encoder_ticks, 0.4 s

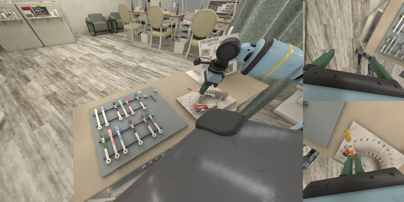R joints 121 101 -85 120 95 -89 -17, 355 -500 130, 7 7 -100, 58 -81 -1, 9. L joints 147 59 -85 114 -66 109 -120, 422 287 300, 0 0 -100, 0 -100 0, 110. Torso joints 341. Base. Head -37 47. Camera 199 -48 481, 54 -41 -73, -61 -79 0
3425,3197,1081,3410,3125,1035,1856,9,3716,2718,1085,3344,1293,3283,678,110,341,0,0,2048,1623,2583

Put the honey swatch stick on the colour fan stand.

3459,3233,1038,3320,3125,1032,1666,0,3711,2719,1082,3347,1289,3278,677,110,345,0,0,2048,1623,2582
